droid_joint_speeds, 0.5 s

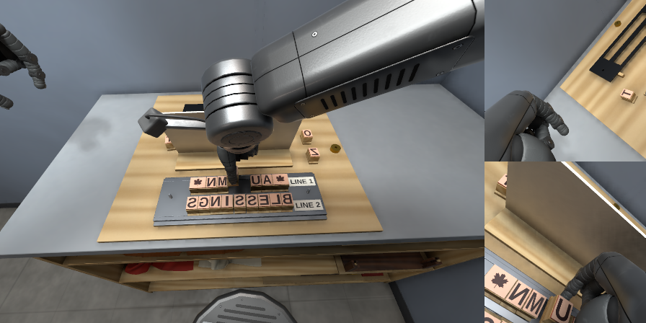R joints 144 4 -115 113 98 -57 96, 388 66 939, -16 -3 -99, 98 15 -16, 15, tips 15 26 124, 15 66 125, 6 45 62, -10 43 56, -22 42 51. L joints 149 84 -95 110 100 -95 19, 388 398 1107, 0 0 -100, -98 18 0, 25, tips 15 -19 124, 15 -75 125, 6 -43 74, -9 -40 65, -21 -39 60. Torso joints 193. Base. Head 7 42. Camera 147 13 1271, 63 9 -77, 12 -99 -2

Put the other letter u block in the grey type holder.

[-0.15, -0.03, -0.03, 0.04, -0.21, 0.00, 0.15, 1.00, 0.000, 0.000, 0.000, 0.000, 0.000, 0.000, 0.000, 0.000, 0.000, 0.000, 0.000, 0.000, 0.000, 0.000, 0.000, -0.01, 0.00, 0.00, 0.00, 0.00, 0.01, 0.00, 0.74, 0.000, 0.000, 0.000, 0.000, 0.000, 0.000, 0.000, 0.000, 0.000, 0.000, 0.000, 0.000, 0.000, 0.000, 0.000, 0.002, 0.000, 0.000, 0.000, 0.00, 0.00]
